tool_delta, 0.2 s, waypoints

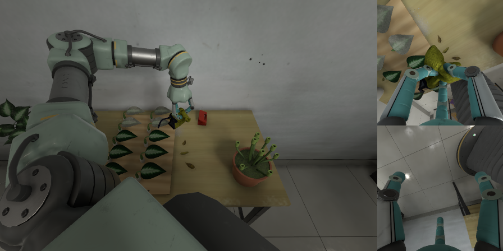R 476 499 -182, 0 100 0, -65 0 76, 142, tips 0 -82 147, 71 41 147, -71 41 147. L -35 462 510, 0 100 0, 100 0 0, 10, tips 0 15 144, 4 -8 141, -15 0 143. Base. Head 40 46. Camera 699, 0 72 69, 100 0 0

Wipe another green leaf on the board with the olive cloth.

R500500500 L501500495500500500523t500468476i472522469m540515465 B500500500
